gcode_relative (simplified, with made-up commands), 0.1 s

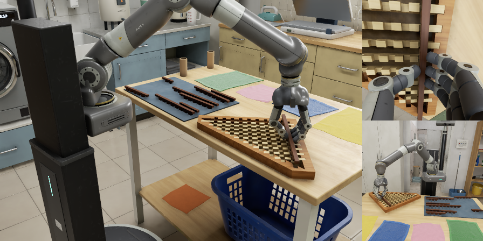R 447 -556 64, 5 -7 -100, 58 -81 9, 8, tips 0 -16 175, 30 15 178, 0 15 178, -30 15 178. Base. Camera -572 -1050 612, 65 64 -42, 70 -72 -2

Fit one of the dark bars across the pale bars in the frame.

G91 G1 X0.2 Y0.8 Z-1.5 A0.0 B0.0 C0.0 S0.0
